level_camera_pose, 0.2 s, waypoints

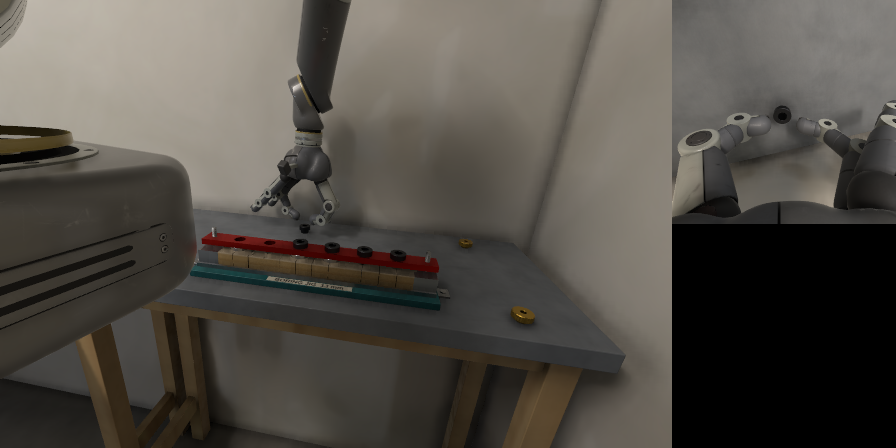R -62 237 684, -3 100 2, -88 -4 47, 31, tips 0 -28 158, 30 125 157, 0 26 160, -30 125 157. Base. Camera 268, 2 33 94, 100 -5 0
R484559421497600502412496547031t500500500i500500500m500500500r500500500 B500500500

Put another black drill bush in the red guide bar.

R484562421497600502412496547031i500499500
